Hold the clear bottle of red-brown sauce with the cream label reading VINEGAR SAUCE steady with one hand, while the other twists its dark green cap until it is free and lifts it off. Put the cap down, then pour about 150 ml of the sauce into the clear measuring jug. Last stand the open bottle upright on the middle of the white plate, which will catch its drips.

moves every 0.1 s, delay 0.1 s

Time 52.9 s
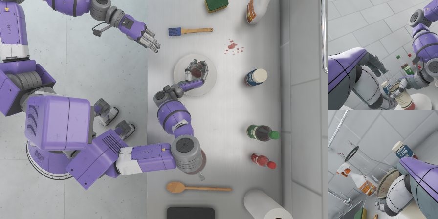C588 R529749307526513596597499474015t515528622i520563623m503553624r488561620e511693221 L480722318560571463440571537058t515489624i523417625m506417625r490460566e368685357

R500508499
hold
hold
hold
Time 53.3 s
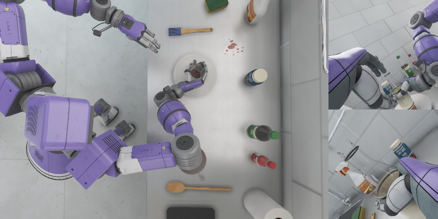C588 R529751307526513596597499474015t516528622i520563623m503553624r488561620e511695222 L480722317560571463440571537058t515489624i523417625m506417625r490460566e368685357

R500500500
hold
hold
hold
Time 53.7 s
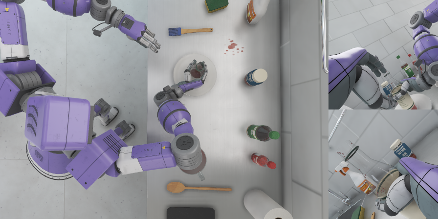C588 R529751307526513596597499474015t516528622i520563623m503553624r488561620e511695222 L480722318560571463440571537058t515489624i523417625m506417625r490460566e368685357

hold
hold
hold
hold
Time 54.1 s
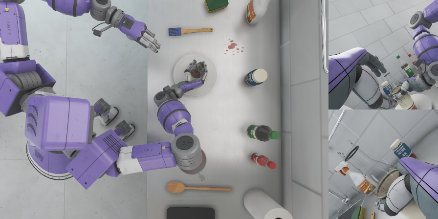C588 R529751307526513596597499474015t516528622i520563623m503553624r488561620e511695222 L480722318560571463440571537058t515489624i523417625m506417625r490460566e368685357

Rt504534487m501491496r500498500
Rt502517495i500492498m501496498r500499500
Rt500499500i500501500m500501500r500501500
hold
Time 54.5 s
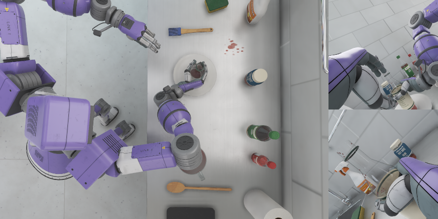C588 R529751307526513596597499474018t515525622i521563623m504554624r488561621e511695222 L480722318560571463440571537058t515489624i523417625m506417625r490460566e368685357

Rt500501500i500502500m499502500r500502500
Rt500501500i500501500m500502500r500503500
Rt500501500i500502500m500503500r500504500
Rt500493501i500511502m500512500r500512501
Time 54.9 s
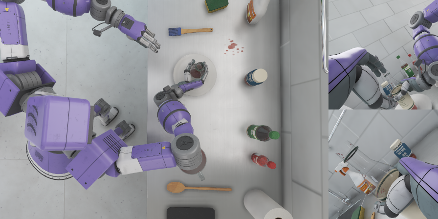C588 R529751307526513596597499474025t515522623i521567623m503557624r488565620e511695222 L480722317560571463440571537058t515489624i523417625m506417625r490460566e368685357

Rt500485501i500521502m500526500r500514501
Rt500476501i500528501m500527501r500519501
Rt500479501i500523500m501521502r500517501
Rt500490501i500511500m501514501r500515500
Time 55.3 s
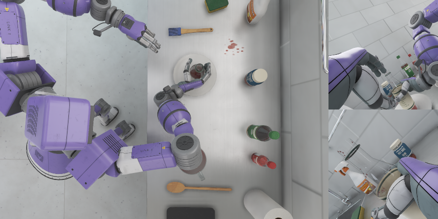C588 R529751307526513596597499474067t515504624i521591625m503582625r488581622e511695222 L480722318560571463440571537058t515489624i523417625m506417625r490460566e368685357

Rt500501500i500500501
Rt500504500i500495500
Ri500495500
hold
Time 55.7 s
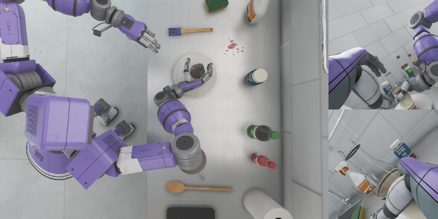C588 R529751307526513596597499474077t515501624i521594625m504592626r488593622e511695222 L480722318560571463440571537058t515489624i523417625m506417625r490460566e368685357

Rt500499500m500501500
R499499496t500494500i500506500m500507500r500506500
R497497488t500488500i500511500m500512500r500509500
R495494478t500488499i500512499m500513500r500513500
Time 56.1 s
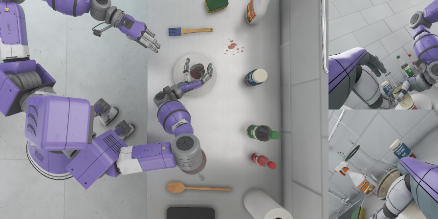C588 R529751306526513596597499474083t515498624i521596625m504596626r488596622e511695222 L480722318560571463440571537058t515489624i523417625m506417625r490460566e368685357

R493490469
R490488464500502500500
R488488462500505500500
R486491465500510500500
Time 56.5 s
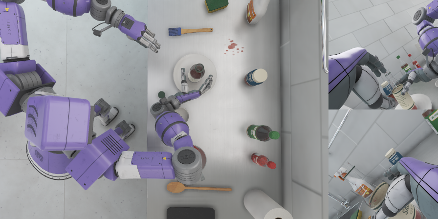C588 R525747293528514595596499472096t515488623i521606624m504606626r488607622e511692211 L480722317560571463440571537058t515489624i523417625m506417625r490460566e368685357

R485494470501515500500e502509498
R486496477501516500500e503512507
R490498485500513500500
R495500492500508500500
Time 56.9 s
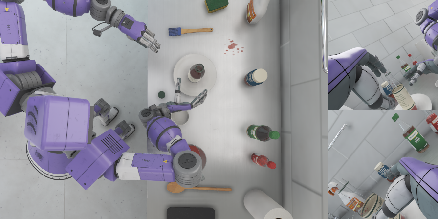C588 R520744281545513588589500454096t515488623i521606624m504607626r488607622e511694208 L480722318560571463440571537058t515489624i523417625m506417625r490460566e368685357

hold
R500500500
hold
hold
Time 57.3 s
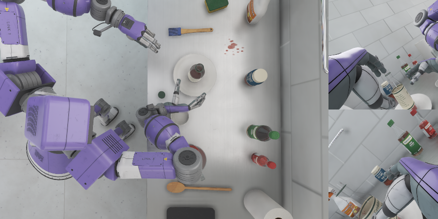C588 R520744280550513586587500450096t515488623i521606624m504607626r488607622e512696210 L480722317560571463440571537058t515489624i523417625m506417625r490460566e368685357

R502499498499499500500
R505498495
R512494488497498501500
R519492481495496502500
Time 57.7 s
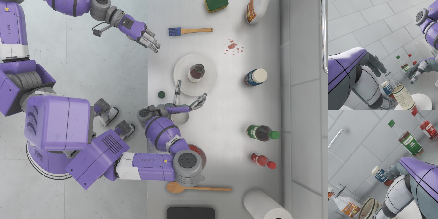C588 R521744279549514586587499451096t515488623i521606624m504607626r488607622e511695208 L480722318560571463440571537058t515489624i523417625m506417625r490460566e368685357

R524489476493494503500
R526489474492494503500e475498421
R524489475493494503500
R518492481495495502500e474510444
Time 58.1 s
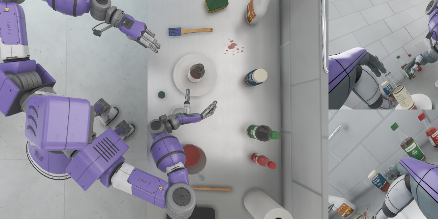C588 R531740269541525588591498458096t515488623i521606624m504607626r488607622e505690183 L480722318560571463440571537058t515489624i523417625m506417625r490460566e368685357

R515492486496495502500e480490472
R516492487495496502500e484467491
R520492482495496502500e482449502
R523489478494496502500e479444506
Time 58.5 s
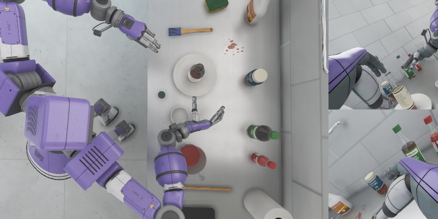C588 R537737262534532589594498465096t515488623i521606624m504607626r488607622e495687168 L480722318560571463440571537058t515489624i523417625m506417625r490460566e368685357

R520491480495497502500e481460503
R513493486496498501500
R507498493
hold
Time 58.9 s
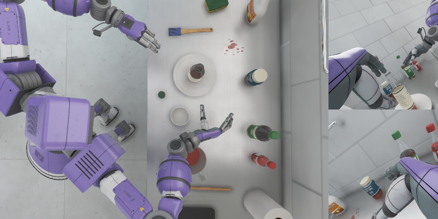C588 R544734255529538588595498469096t515488623i521606624m504607626r488607622e488671169 L480722318560571463440571537058t515489624i523417625m506417625r490460566e368685357

hold
hold
hold
hold
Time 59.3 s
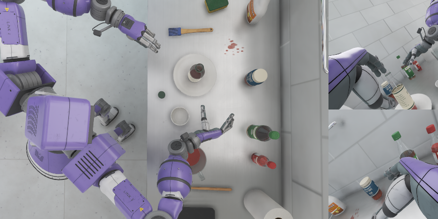C588 R544734255529538588595498469096t515488623i521606624m504607626r488607622e488670169 L480722318560571463440571537058t515489624i523417625m506417625r490460566e368685357

hold
hold
hold
hold
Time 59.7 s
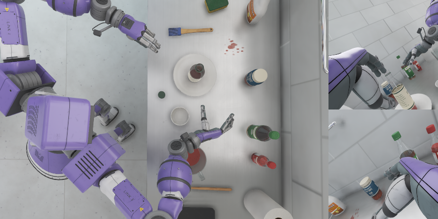C588 R544734255529538588595498469096t515488623i521606624m504607626r488607622e488670169 L480722318560571463440571537058t515489624i523417625m506417625r490460566e368685357

hold
hold
hold
hold
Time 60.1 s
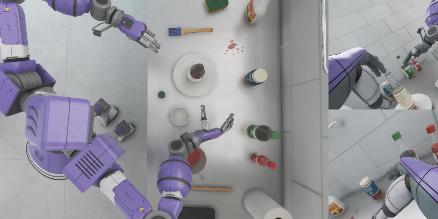C588 R544734255529538588595498469096t515488623i521606624m504607626r488607622e488670169 L480722318560571463440571537058t515489624i523417625m506417625r490460566e368685357

hold
hold
hold
hold
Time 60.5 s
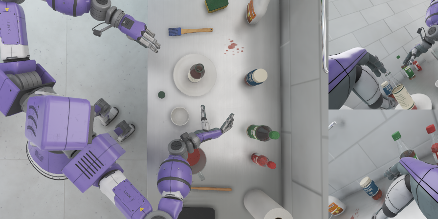C588 R544734255529538588595498469096t515488623i521606624m504607626r488607622e488670169 L480722318560571463440571537058t515489624i523417625m506417625r490460566e368685357

done
